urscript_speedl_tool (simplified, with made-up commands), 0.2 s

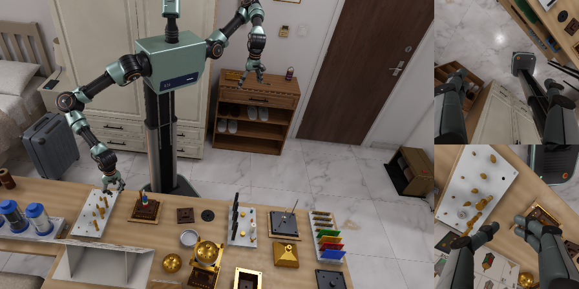R -413 1218 931, 1 100 1, 81 -1 59, 24, tips 0 -21 146, 12 20 147, -12 20 147. L 250 796 1384, 0 100 0, -81 0 -59, 126, tips 0 75 145, 12 -74 147, -12 -74 147. Base. Camera 1377, 6 67 74, 100 -9 0

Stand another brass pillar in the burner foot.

right: speedl(in_tool([0.099, -0.162, 0.082, 0.06, 0.00, 0.08]), a=5)
right: rq_move(206)
right: set_thumb([0.000, 0.000, 0.000])
right: set_index([0.000, 0.000, 0.000])
right: set_middle([0.000, 0.000, 0.000])
left: speedl(in_tool([0.000, 0.000, 0.000, 0.00, 0.00, 0.00]), a=5)
left: rq_move(0)
left: set_thumb([0.000, 0.000, 0.000])
left: set_index([0.000, 0.000, 0.000])
left: set_middle([0.000, 0.000, 0.000])
set_base([0.000, 0.000, 0.00])
